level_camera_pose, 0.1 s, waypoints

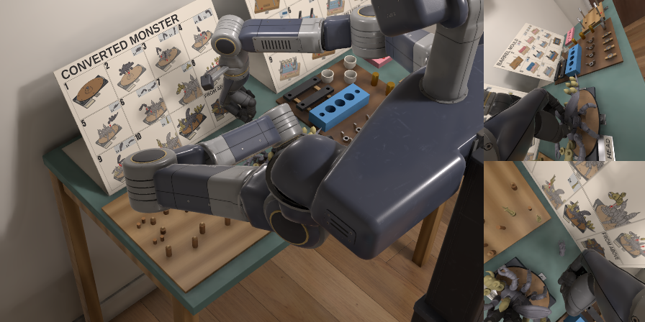R 44 1271 1301, 63 72 -31, -57 69 44, 0, tips 21 44 80, 18 47 124, 6 44 75, -10 40 66, -22 39 60. L 99 1263 1202, -15 98 8, -25 4 -97, 2, tips 16 -35 124, 16 -59 125, 7 -45 63, -10 -42 56, -22 -42 51. Base. Camera 1345, 1 73 68, 100 -1 0
R511818575563572469443569544000t500500500i500500500m500500500r500500500l500500500 L525816550485598508475504403002t500500500i500500500m500500500r500500500l500500500 B500500500

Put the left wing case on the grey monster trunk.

R511818575562572469442569544000m500499500r500500501l500500501 L525816550485598508474504403000t501490497i501509497l501501500
